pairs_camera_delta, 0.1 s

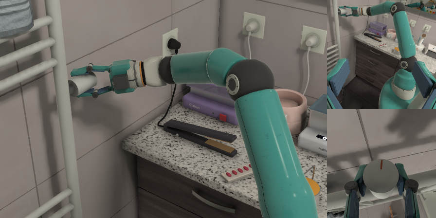R -206 -65 1306, -99 13 10, 16 91 39, 42. L -20 205 620, 19 -39 90, 97 -6 -23, 96. Camera 1776, 0 -87 -50

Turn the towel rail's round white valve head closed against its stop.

R: position x=+0 y=-2 z=-1 rotation rx=+6.1 ry=-3.9 rz=+6.7 grip=-10 | L: position x=+0 y=+0 z=+0
